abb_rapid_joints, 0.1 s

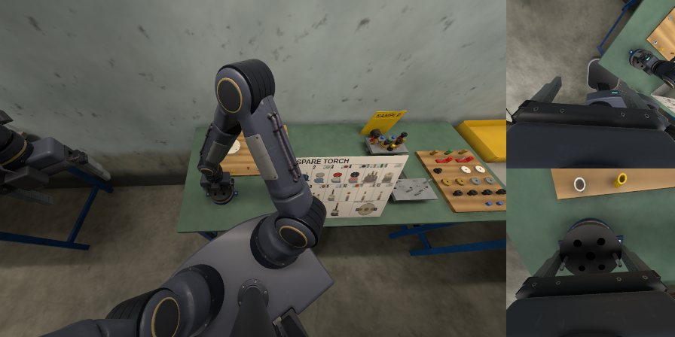R joints -24 49 -7 117 -34 25 81, 376 -73 58, 0 0 -100, -49 -87 0, 108. L joints -14 4 1 92 -19 89 16, 384 226 409, 0 0 -100, 0 -100 0, 110. Torso joints 587. Base. Head -32 59. Camera 31 -35 765, 44 -27 -86, -52 -85 0
T_ROB_R: MoveAbsJ [-24.4,48.7,-6.6,116.9,-34.2,25.3,81.4], vmax, fine, tool0;
T_ROB_R: g_MoveTo 107.7;
T_ROB_L: MoveAbsJ [-13.8,3.9,1.0,92.1,-19.4,89.4,16.0], vmax, fine, tool0;
T_ROB_L: g_MoveTo 110.0;
Set_torso [586.7];
Set_base [0.0,0.0,0.0];
Set_head [-31.6,58.9];

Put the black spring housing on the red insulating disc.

T_ROB_R: MoveAbsJ [-24.6,48.6,-6.6,117.0,-34.2,25.5,81.5], vmax, fine, tool0;
T_ROB_R: g_MoveTo 110.0;
Set_base [0.1,-0.1,0.0];
Set_head [-31.5,58.9];
